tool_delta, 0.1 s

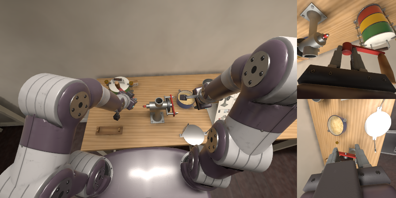R 245 564 369, 8 91 41, 21 38 -90, 48. L -93 606 416, 18 76 63, -80 -25 54, 27. Base. Head -3 56. Camera 860, 0 83 56, 100 0 0

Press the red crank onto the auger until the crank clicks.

R500501499 L504496513506489478473 B500500500
